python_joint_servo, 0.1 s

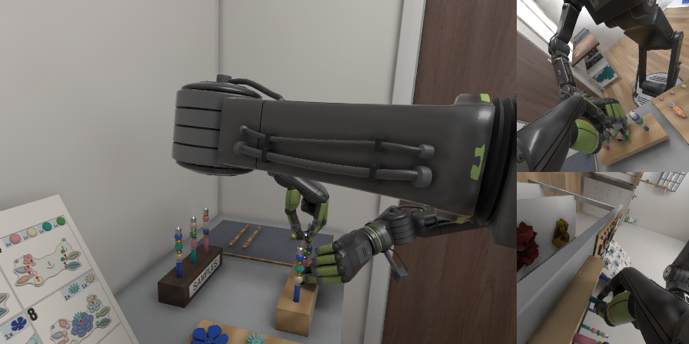R joints 71 -1 -101 57 -14 36 5, 481 246 70, 45 81 -38, -87 49 1, 0, tips 16 37 124, 18 57 125, 6 45 63, -10 43 56, -22 42 51. L joints 93 48 -99 73 131 -86 -94, 486 250 153, 0 -1 -100, 43 90 -1, 0, tips 16 -36 124, 25 -54 126, 6 -48 124, -10 -43 56, -22 -42 51. Torso joints 471. Base. Camera -65 479 404, 95 -22 -21, -22 -97 3
right.servo_j([1.231, -0.019, -1.767, 0.996, -0.247, 0.624, 0.081])
right.gripper.move(0.000)
right.move_thumb(0.016, 0.037, 0.124)
right.move_index(0.018, 0.057, 0.125)
right.move_middle(0.006, 0.045, 0.063)
right.move_ring(-0.010, 0.043, 0.056)
right.move_little(-0.022, 0.042, 0.051)
left.servo_j([1.620, 0.836, -1.720, 1.271, 2.293, -1.498, -1.648])
left.gripper.move(0.000)
left.move_thumb(0.016, -0.036, 0.124)
left.move_index(0.025, -0.054, 0.126)
left.move_middle(0.006, -0.048, 0.124)
left.move_ring(-0.010, -0.043, 0.056)
left.move_little(-0.022, -0.042, 0.051)
torso.move(0.471)
base.move(0.000, 0.000, 0.000)

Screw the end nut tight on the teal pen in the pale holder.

right.servo_j([1.230, -0.020, -1.768, 0.994, -0.248, 0.627, 0.081])
right.move_thumb(0.017, 0.043, 0.122)
right.move_index(0.018, 0.050, 0.123)
right.move_little(-0.021, 0.041, 0.052)
left.servo_j([1.621, 0.835, -1.720, 1.271, 2.292, -1.498, -1.646])
left.move_thumb(0.016, -0.040, 0.123)
left.move_index(0.023, -0.050, 0.125)
left.move_middle(0.006, -0.047, 0.124)
left.move_ring(-0.010, -0.044, 0.056)
left.move_little(-0.021, -0.042, 0.051)
